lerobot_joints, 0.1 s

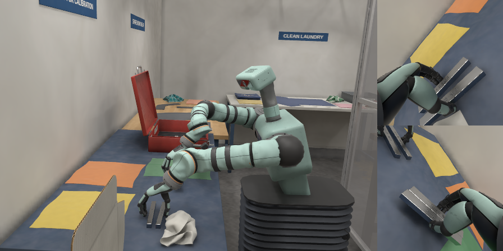R joints 123 10 -80 76 -139 89 -128, 508 216 45, 0 0 -100, 94 35 0, 24, tips 12 23 104, 17 59 105, 3 60 104. L joints 88 110 -81 104 105 -47 33, 541 477 13, 0 0 -100, -100 -1 0, 53, tips 13 -7 105, 18 -72 105, 4 -72 105. Torso joints 121. Base. Camera 401 1452 528, 5 -97 -23, -100 -6 4
{"right_j1.pos": 123.2, "right_j2.pos": 10.0, "right_j3.pos": -79.5, "right_j4.pos": 76.4, "right_j5.pos": -138.6, "right_j6.pos": 88.9, "right_j7.pos": -128.2, "right_grip.pos": 30, "right_thumb_x.pos": 12.1, "right_thumb_y.pos": 22.7, "right_thumb_z.pos": 103.7, "right_index_x.pos": 16.7, "right_index_y.pos": 58.7, "right_index_z.pos": 105.1, "right_middle_x.pos": 3.2, "right_middle_y.pos": 59.6, "right_middle_z.pos": 104.0, "left_j1.pos": 88.2, "left_j2.pos": 110.4, "left_j3.pos": -81.2, "left_j4.pos": 104.3, "left_j5.pos": 104.8, "left_j6.pos": -47.3, "left_j7.pos": 32.7, "left_grip.pos": 66, "left_thumb_x.pos": 12.5, "left_thumb_y.pos": -6.5, "left_thumb_z.pos": 104.8, "left_index_x.pos": 17.7, "left_index_y.pos": -72.1, "left_index_z.pos": 105.3, "left_middle_x.pos": 3.5, "left_middle_y.pos": -72.5, "left_middle_z.pos": 104.6, "t1.pos": 120.9, "forward.pos": 0.0, "left.pos": 0.0, "turn_left.pos": 0.0}

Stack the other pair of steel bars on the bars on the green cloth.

{"right_j1.pos": 123.6, "right_j2.pos": 14.3, "right_j3.pos": -80.6, "right_j4.pos": 83.9, "right_j5.pos": -139.6, "right_j6.pos": 91.8, "right_j7.pos": -123.4, "right_grip.pos": 11, "right_thumb_x.pos": 16.1, "right_thumb_y.pos": 54.7, "right_thumb_z.pos": 89.6, "right_index_x.pos": 16.6, "right_index_y.pos": 35.2, "right_index_z.pos": 95.6, "right_middle_x.pos": 3.4, "right_middle_y.pos": 47.9, "right_middle_z.pos": 99.4, "left_j1.pos": 88.2, "left_j2.pos": 110.4, "left_j3.pos": -81.3, "left_j4.pos": 104.3, "left_j5.pos": 104.7, "left_j6.pos": -47.3, "left_j7.pos": 32.7, "left_grip.pos": 57, "left_thumb_x.pos": 12.5, "left_thumb_y.pos": -12.5, "left_thumb_z.pos": 104.8, "left_index_x.pos": 17.8, "left_index_y.pos": -67.1, "left_index_z.pos": 105.3, "left_middle_x.pos": 3.5, "left_middle_y.pos": -70.4, "left_middle_z.pos": 105.7, "t1.pos": 121.1, "forward.pos": 0.0, "left.pos": 0.0, "turn_left.pos": 0.0}
